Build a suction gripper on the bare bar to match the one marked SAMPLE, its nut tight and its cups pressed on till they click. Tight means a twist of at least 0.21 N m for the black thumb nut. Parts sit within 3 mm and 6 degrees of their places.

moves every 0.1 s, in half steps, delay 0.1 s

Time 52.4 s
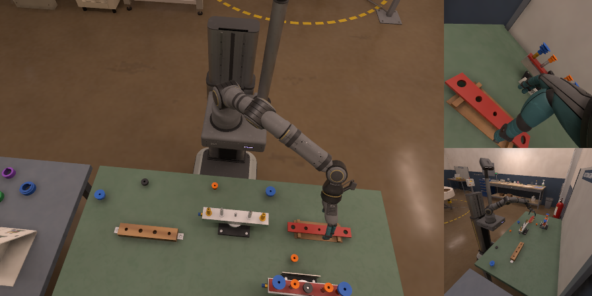C557 R596753332500600500492500400080t513494604i518586605m503586605e534691406

R498522501t500514501i500486501m500488500
R498526501t500507500i500494500m500490500
R498526501t500504500i500495500m500495500
R498528501t500501500i500501500
R497528499t500507500i500497500m500499500
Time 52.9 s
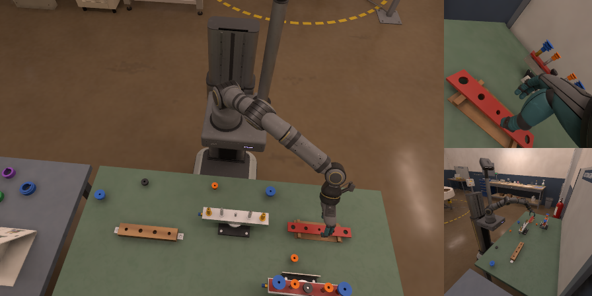C557 R596758332500600500492500400049t513509604i518570605m503571605e534693405

R497528499t500501500i500499500m500498500
R497528499t500505500i500496500
R498528501t500498500i500499500m500498500
R498526501t500498500
R498528501i500501500
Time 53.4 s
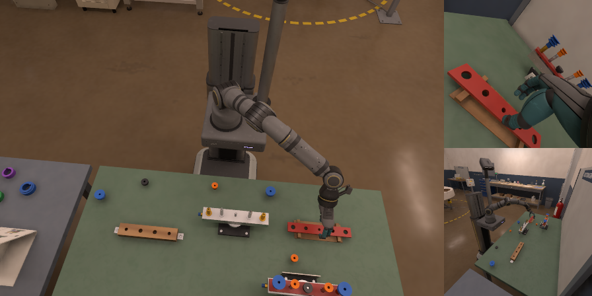C557 R596764332500600500492500400044t513512604i518568605m503569605e535695404

R497528499
R497528499t500503500i500497500m500497500
R497526499t500505500i500495500m500495500
R498524501m500495500
R498518501t500505500i500495500m500495500
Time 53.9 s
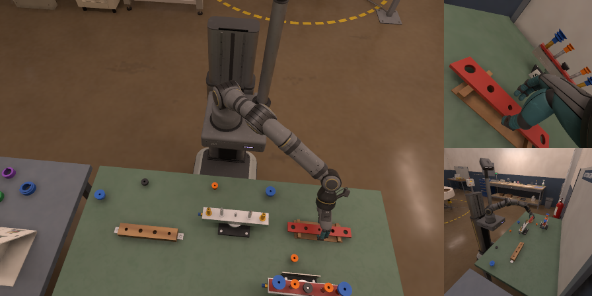C557 R596769332500600500492500400038t513514604i518564605m503565605e536697403

Rt500504500i500495500m500495500
Rt500501500i500495500m500495500
Ri500499500m500499500
Rt500508499i500495499m500498499
Rt501516497i500491498m500496499
Rt502522495i500487497m500494498
hold
Rt502521494i499486496m500492498
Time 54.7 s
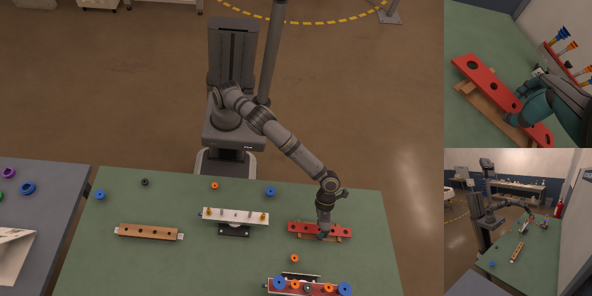C557 R596771332500600500492500400031t513517604i517560605m503560605e536697403

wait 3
R497498499
hold
hold
R496476500
R492452501
R475424501
R455406505
R431396505
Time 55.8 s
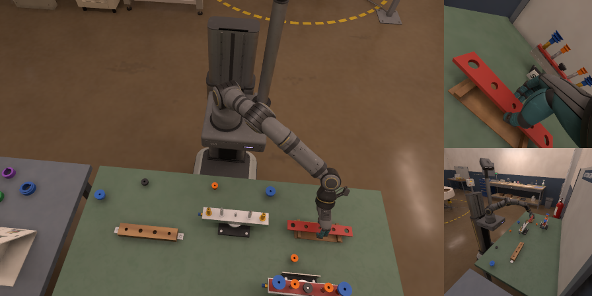C557 R593762332500600499492499400031t513517604i517560605m503560605e532692404

R415392507
R406390506
R400390508
R398392509
R394394509
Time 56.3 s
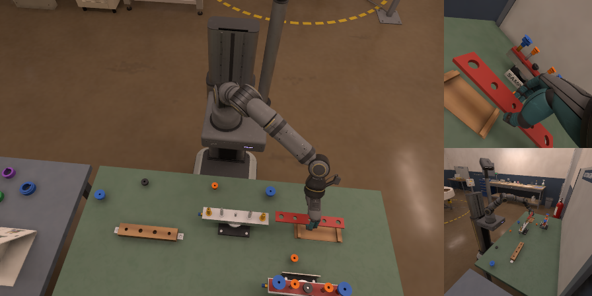C557 R577742334500600499492499400031t513517604i517560605m503560605e519677411

R388402509
R380412510503500501500
R371428511
R365444511t500521495
R361468511
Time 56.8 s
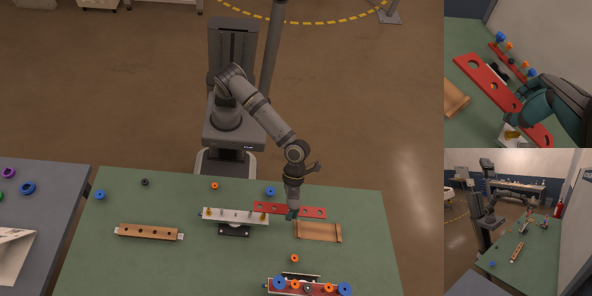C557 R552726336500600500492500400031t513517604i517560605m503560605e506666424

R356490510
R356512510
R358528510
R366538509
R379544508
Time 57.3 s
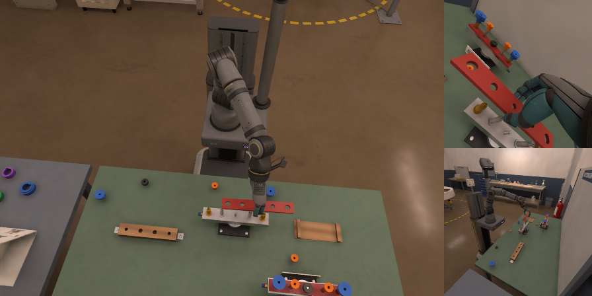C557 R528728338500600500492500400031t511517605i517560605m503560605e500661435

R409548507
R442548505
R471538503
Rt503522494i500487497
hold
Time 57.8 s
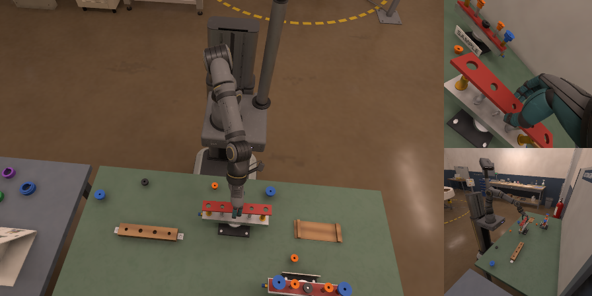C557 R516737339500600500492500400031t512517604i517560605m503560605e498661436

hold
hold
R500502500
R500506500501502502500
R500510500
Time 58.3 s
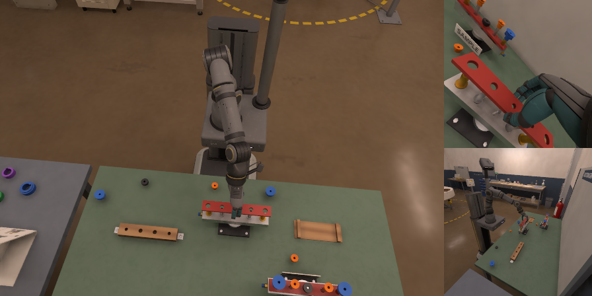C557 R516737339500600500492500400031t512517604i517560605m503560605e498661436

R499512498499502503500
R499514498
R499516498
R500516500
R498514501
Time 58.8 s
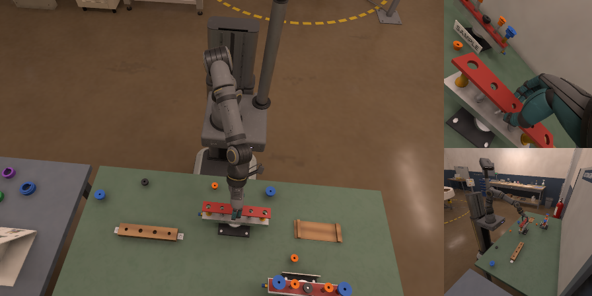C557 R516740339499600500491500400031t512517604i517560605m503560605e498662435

R498512501
R498508501
hold
hold
R499500498
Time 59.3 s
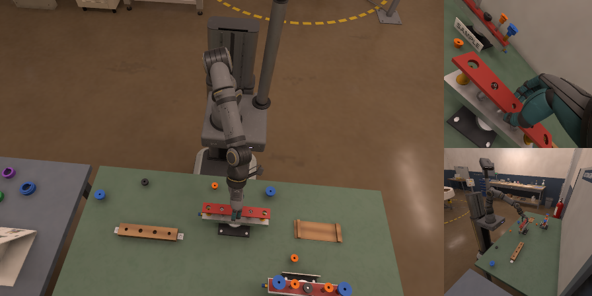C557 R516742339499600500491500400031t512517604i517560605m503561605e498662434

hold
hold
hold
R498502501500498500500
R498506501
R499510503
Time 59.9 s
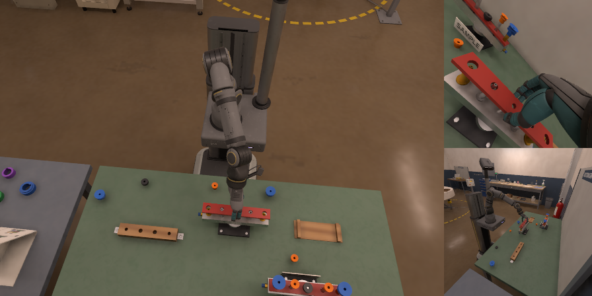C557 R516742339499600500491500400031t512517604i517560605m503561605e498662434

R498510501
R500512500
R500512500
R500510500
hold
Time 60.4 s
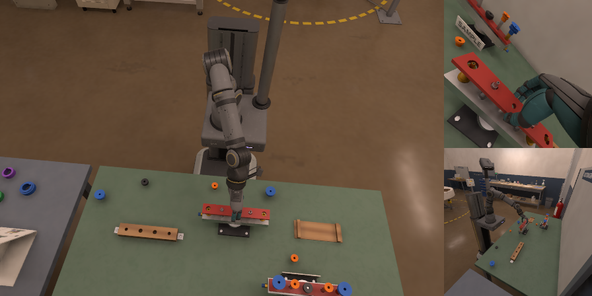C557 R516744339499600500492500400031t512517604i517560605m503561605e497662433

hold
hold
hold
R498506501
R498514501
R498520501
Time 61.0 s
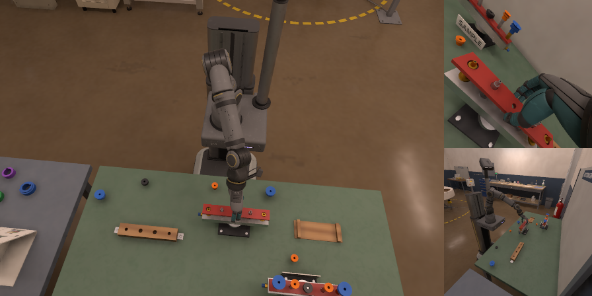C557 R516746339499600500492500400031t512517604i517560605m503561605e497663432

R500522500
R499522498
R500524500
R500522500
R498522501
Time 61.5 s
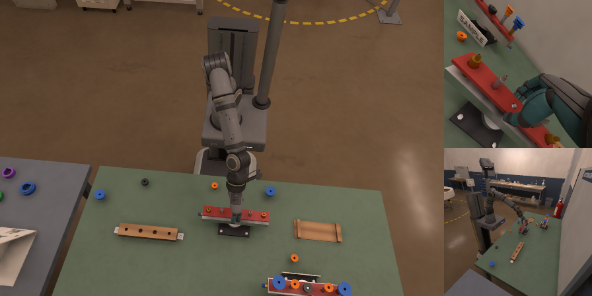C557 R516750339499600500492500400031t512517604i517560605m503561605e497663430

hold
hold
R500502500500498500500
R500500500
hold
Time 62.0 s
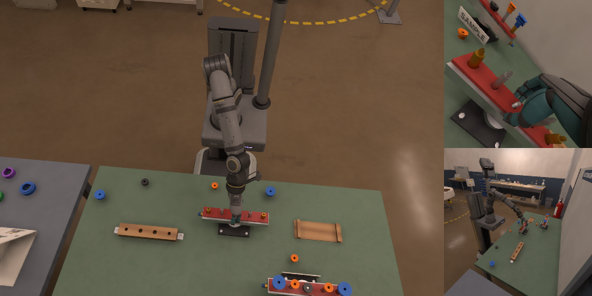C557 R516752339499600500492500400031t513517604i517560605m503560605e497664429

hold
Rt501516496i500490497m501494498
R497498499t500505499i500496499m500498499
Rt500499500i500501500m500501500
Rt500499500
Rt500499500i500502500m500502500
R500498500t500498500i500503500m500503500
Rt500495500i500506500m500506500
Rt500494500i500506500m500506500
Rt500496500
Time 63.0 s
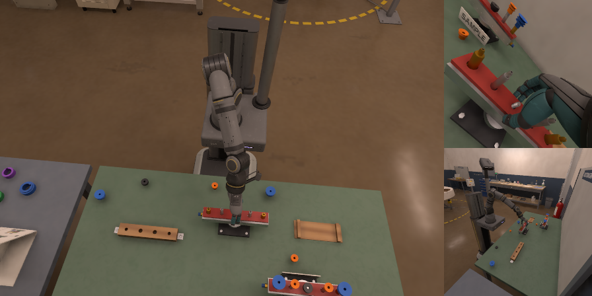C557 R516752339499600500493500400041t512512605i518565605m503566605e497664429

Rt500499500
R497486499
R497464499
R496436501500502500500
R495414508
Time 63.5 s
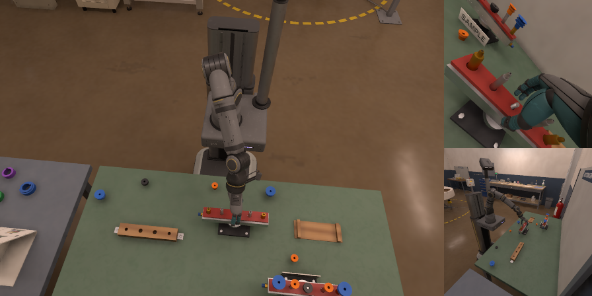C557 R516748339498600500492500400046t512510605i518568605m503569605e497663431

R495418510e502484544
R495442510502502499500e487492528
R498472505e469502510
Re455510496
Re444516489
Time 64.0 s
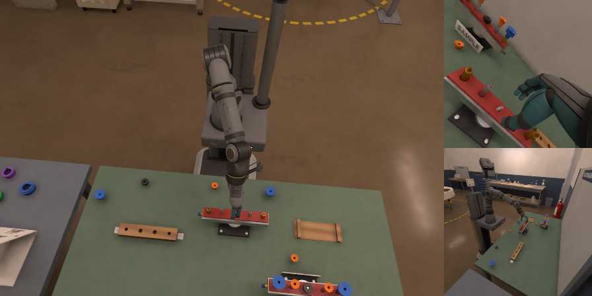C557 R516738341499600500491500400046t512510605i518568605m503569605e494662436

Rt500501500i500499500m500499500e437522488
R486486520498506501500t500503500e443514513
R466468552497512499500t501510499i500494499m500497499e460496556
R438466579498522501500t500503500i500498500m500499500e471486592
R414476593500528500500t501510498i500493499m500496499e471488608
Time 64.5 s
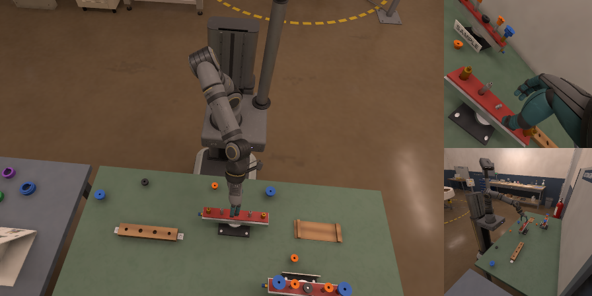C557 R513736344499600500488499401039t513515604i518565605m503567605e485663441

R393500588502532499500t500497500i500501500m500499500e466500601
R378518577502532499500i500501500e461508588
R368532568502532499500e467512575
R364540559502532499500e475510563
R362546553502532499500
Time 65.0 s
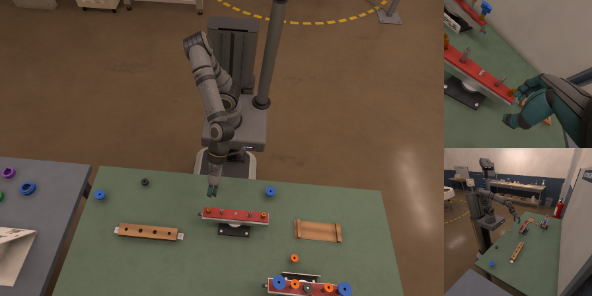C557 R490737361500600500466499406039t513514604i518565605m503566605e479664458

R362548547500532500500
R361550545500532500500e497504527
R360552543501532502500e503500514
R361552541501532502500e504498500
R361554539501532502500e498500490
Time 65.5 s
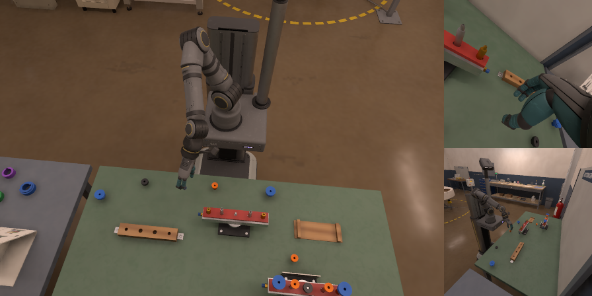C557 R464747370500600500448500415040t513513604i518565605m503566605e477665464

R362554536500532500500e489504483
R362554536500532500500
R362554536500532500500
R361556534500530500500
R375552531501528502500
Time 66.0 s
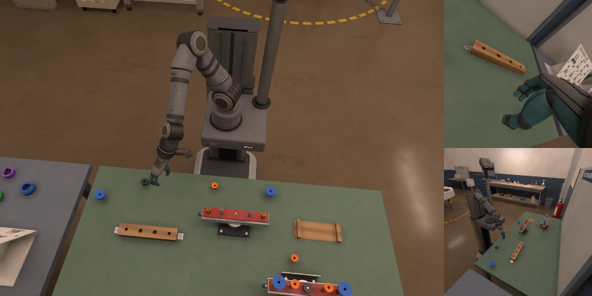C557 R440756376500600500433500426040t513513604i518565605m503566605e472667461

R394544526501524502500
R427530517
R457518510
R480508503500504500500
hold
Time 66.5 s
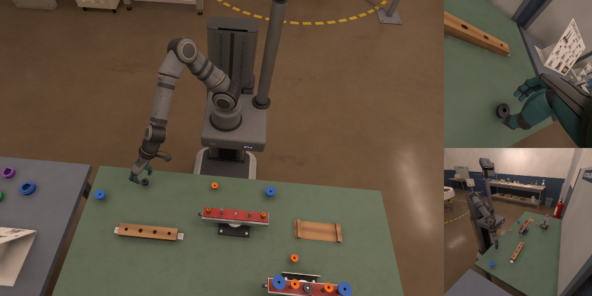C557 R424763381500600500424500435040t513513604i518565605m503566605e466672460

hold
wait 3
R502498499
R504498499
hold
hold
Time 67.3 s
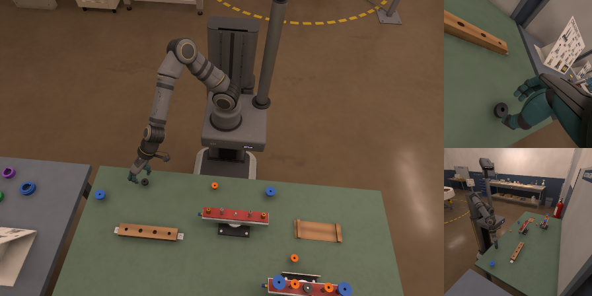C557 R424763381500600500424500435040t513513604i518565605m503566605e466672460

hold
R499502498
R499512498
R499526498e483514496
R499538498e476520494
R497544499t500503500i500498500m500498500
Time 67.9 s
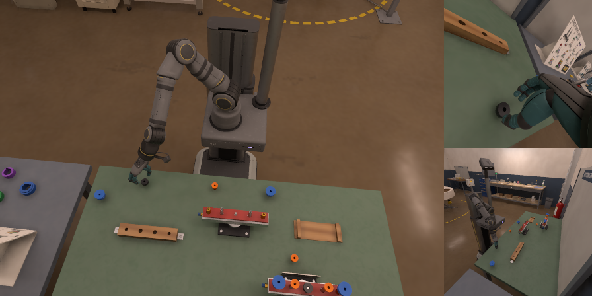C557 R424766381500600500424500435040t513513604i518565605m503566605e464673459

R497546499t500505500i500495500m500496500
R499542498m500496500
R500530500t500504500i500496500m500496500
Rt500504500i500496500m500496500
Ri500496500m500496500
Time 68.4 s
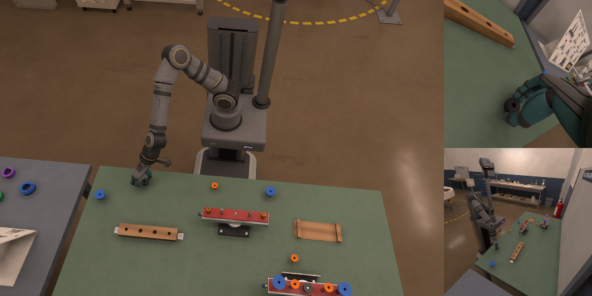C557 R423773381500600500424500435029t513518604i517560605m503560605e460677458

Rt500503500m500496500
Rt500498500i500501500m500496500
Rm500496500
Rt500501500i500499500m500501500
Rt500508499i500495500m500499500
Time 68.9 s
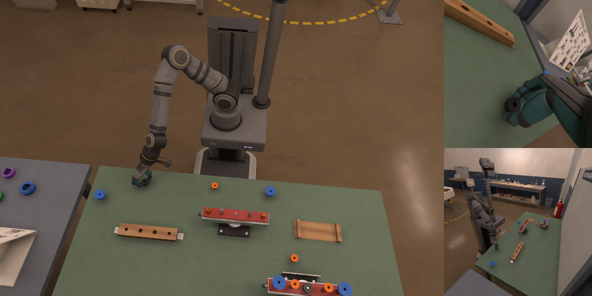C557 R423773381500600500424500435028t513518604i518559605m503556605e460677458

Rt500511498i500494499m500499499
R499500498t500508498i500496499m500499499
R499496498t501508498i500494498m500497499
R501478497t501509498i500493498
R507458497t501510498i500492498m501496499
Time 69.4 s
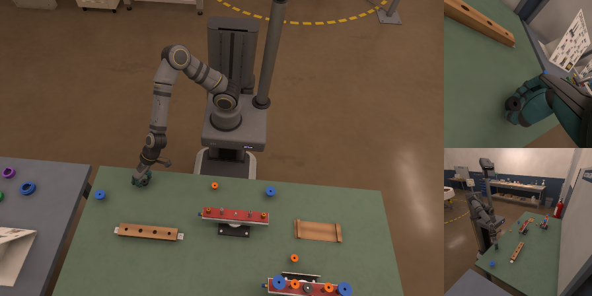C557 R423772381500600500424500436024t513521604i518558605m503556605e460677458

R533442492500492500500t501511498e543462507
R566438483500484500500e552456508
R598442475500476500500m500497499e560454505
R619446469500470500500i499492498e563454502
R629452468502468499500t502513497i499491498m500496499e563458502
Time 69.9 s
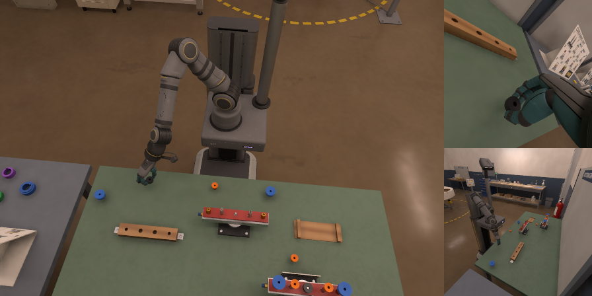C557 R437761377500600499432499427023t513521604i518558605m504556605e470669459

R633454468502468499500t502515496i499490498e559466503
R635456467502468499500i499489498m500495499e550474507
R637456466500466500500i499489497e535482512
R637456466500466500500e518492514
R636456465499466498500e504498511
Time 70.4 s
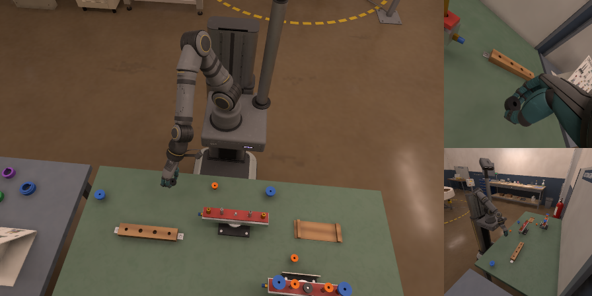C557 R461753371499600500447500415023t513521604i517557605m503555605e479663460

R635456465501466497500e497502503
R635454461499466498500
R634456459499466498500
R635456455500466500500
R631460450500466500500e505498453
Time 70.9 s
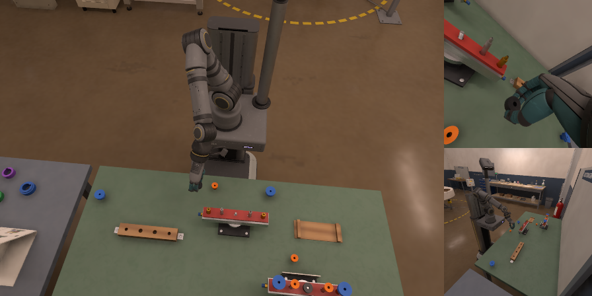C557 R486745363500600500467500406023t513521604i517557605m503555605e479663458

R628462442500464500500e514496441
R620468428499464498500
R613476414499464498500
R597486402499466498500
R580498401499470498500
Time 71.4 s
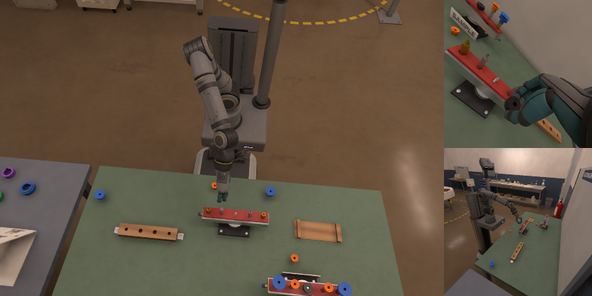C557 R509739350500600500490500401023t513521604i517557605m503555605e481664444

R555520421500478500500
R533536447500486500500
R515534473
hold
hold
